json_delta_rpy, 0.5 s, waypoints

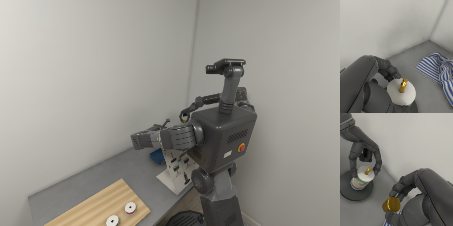R 512 -210 220, 0 0 -100, 85 53 0, 23, tips 16 27 124, 24 65 126, 6 65 125, -11 43 56, -22 42 51. L 553 -91 103, -13 -70 -70, -98 18 1, 48, tips 15 -14 125, 24 -79 126, 6 -76 126, -10 -40 66, -21 -39 59. Base. Camera -401 576 828, 75 -52 -41, -54 -84 6

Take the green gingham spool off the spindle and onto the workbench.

{"right": {"position": {"x": 0.0, "y": -0.1, "z": 0.3}, "grip": 0.09, "thumb": {"thumb_x": 1.2, "thumb_y": 15.1, "thumb_z": -4.1}, "index": {"index_x": -2.1, "index_y": -9.0, "index_z": -2.0}, "middle": {"middle_x": -0.2, "middle_y": -6.8, "middle_z": -2.1}, "ring": {"ring_x": -0.2, "ring_y": 0.2, "ring_z": -0.1}, "little": {"little_x": 0.4, "little_y": 0.0, "little_z": -0.1}}, "left": {"position": {"x": -0.1, "y": 0.4, "z": 27.8}, "rotation": {"roll": -0.3, "pitch": -0.4, "yaw": -0.5}, "grip": 0.33, "thumb": {"thumb_x": 1.0, "thumb_y": -9.8, "thumb_z": -1.4}, "index": {"index_x": -0.4, "index_y": 6.9, "index_z": -0.6}, "middle": {"middle_x": 0.0, "middle_y": 5.9, "middle_z": -1.4}, "ring": {"ring_x": 0.0, "ring_y": 0.0, "ring_z": -4.7}, "little": {"little_x": 0.9, "little_y": 0.0, "little_z": -3.5}}}
